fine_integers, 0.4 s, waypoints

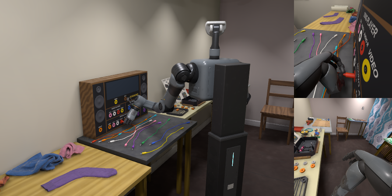R 528 -304 222, 44 12 -89, 3 -99 -12, 71, tips 17 -13 122, 29 105 124, 6 44 75, -13 40 67. L 580 432 39, 47 34 -82, 83 -49 27, 0, tips 13 -42 105, 24 -51 109, 6 -44 67, -13 -41 59. Base. Camera -1139 981 702, 89 -39 -25, -40 -92 -1
52839,-30396,22169,-29442,-12,-6796,7078,1683,-1292,12186,2896,10495,12351,560,4377,7489,-1307,3995,6716,57976,43179,3906,-25096,-15676,-9315,0,1334,-4213,10472,2433,-5143,10851,560,-4438,6666,-1337,-4149,5945,0,0,0

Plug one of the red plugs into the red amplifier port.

52856,-30398,22154,-29433,-8,-6800,7080,1682,-1266,12195,2906,10495,12350,560,4337,7519,-1255,3962,6785,57659,42920,4922,-25125,-15646,-9290,1313,1696,-2655,10734,2520,-6556,10836,560,-4338,7466,-1337,-3949,6645,-5,0,-9
